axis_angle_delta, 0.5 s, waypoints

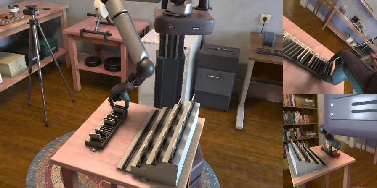R 401 -261 54, 0 0 -100, -33 -94 0, 29, tips 15 17 125, 15 76 125, 6 45 63, -10 43 56, -22 42 51. Base. Camera 1408 -150 720, -86 -1 -51, -2 100 2

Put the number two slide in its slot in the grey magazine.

position: 0.3 0.1 1.2; rotation: 0.15 0.07 0.99 0.5; gripper: 3.2; thumb: 0.0 -0.3 0.0; index: 0.0 0.4 0.0; middle: 0.0 0.0 0.0; ring: 0.0 0.0 0.0; little: 0.0 0.0 0.0
